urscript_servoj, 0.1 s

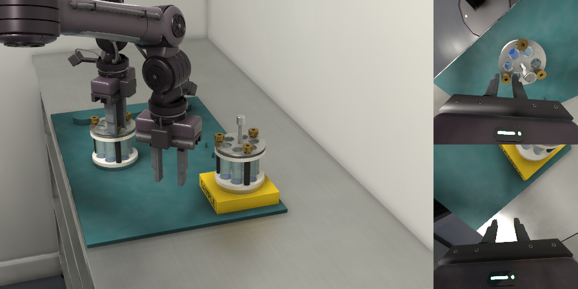R joints 125 59 -136 108 -71 12 -100, 450 -334 132, 0 0 -100, 80 -60 0, 36. L joints 104 3 -108 97 -71 12 141, 406 -52 120, 0 0 -100, 67 74 0, 27. Torso joints 822. Base. Camera 173 -1420 748, 29 85 -44, 95 -32 0
servoj([2.1825, 1.0356, -2.3762, 1.8795, -1.2323, 0.2020, -1.7425]) # right
rq_move(172) # right
servoj([1.8206, 0.0565, -1.8920, 1.6915, -1.2356, 0.2092, 2.4687]) # left
rq_move(191) # left
set_torso([0.822])
set_base([0.000, 0.000, 0.0000])

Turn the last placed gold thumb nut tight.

servoj([2.1320, 1.0749, -2.3245, 1.8971, -1.2146, 0.1823, -1.9952]) # right
servoj([1.7903, 0.0646, -1.8639, 1.6832, -1.2692, 0.1857, 2.7323]) # left
rq_move(254) # left
set_base([0.000, 0.000, -0.0002])
